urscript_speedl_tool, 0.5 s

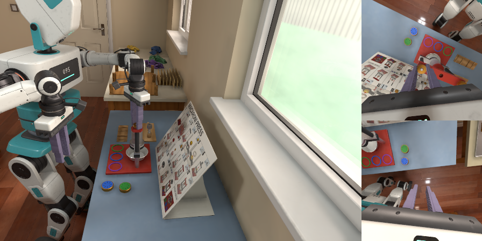R -352 519 615, 0 100 0, -10 0 -100, 29. L -146 528 868, 0 100 0, -66 0 75, 29. Base. Camera 786, 4 49 87, 100 -9 0

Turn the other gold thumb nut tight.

speedl(in_tool([0.000, 0.000, 0.000, 0.00, 0.00, 0.00]), a=5) # right
rq_move(198) # right
speedl(in_tool([-0.001, 0.000, 0.000, 0.00, 0.00, 2.11]), a=5) # left
rq_move(209) # left
set_base([0.000, 0.000, 0.000])
